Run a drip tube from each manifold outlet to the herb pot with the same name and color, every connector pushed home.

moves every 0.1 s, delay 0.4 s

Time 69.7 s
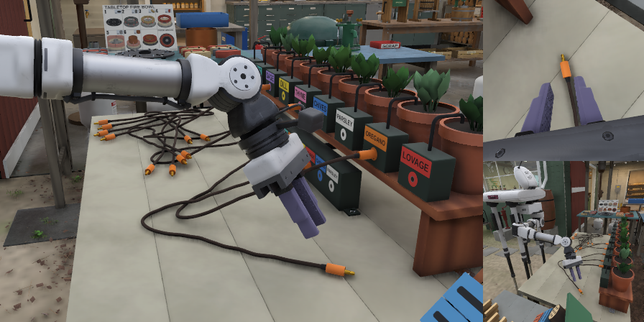C521 R525585394550584477459500409027e410522380

hold
R507507497500499501500
R514515493500498501500
R517521492501497502500
R514521492
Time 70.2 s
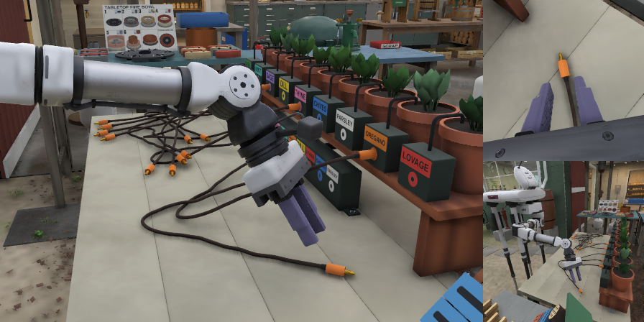C521 R525585394550584477458500409027e410522380

R510519495
R505516497500499500500
R502509499
R501503500
hold
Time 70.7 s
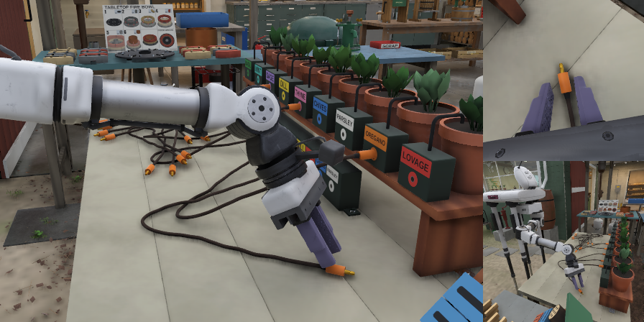C521 R531594391549585480461500408027e415528383

R500500500500500500473
hold
hold
hold
hold
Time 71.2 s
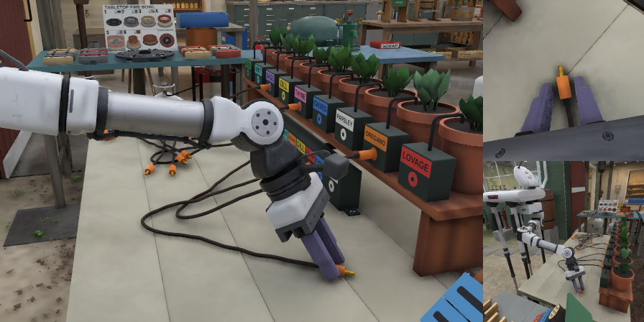C521 R532597391549585480462500407027e416530383

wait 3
R500489500
R500478500
R501470501500495500500
R503471502500489500500
R506471504500485500500
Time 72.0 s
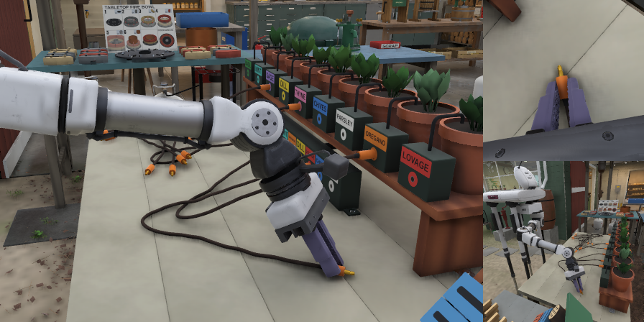C521 R532597391549585480462500407012e416529383

R509473505500483500500
R513475506500482500500
R515478506500481499500
R516479506500481499500
R517480505500481499500
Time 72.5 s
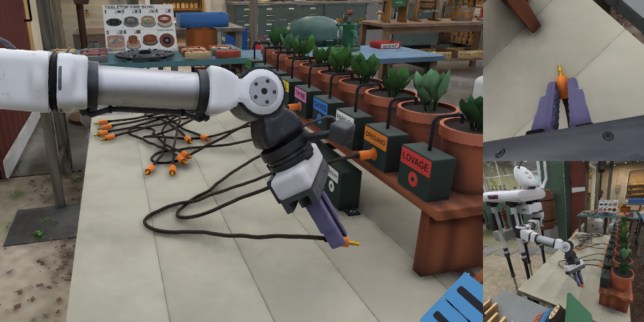C521 R534582392551585488477500403012e414524382

R519479503500482500500
R519480503500484500500
R516483502499487500500
R512488501499491499500
R507493500500495499500
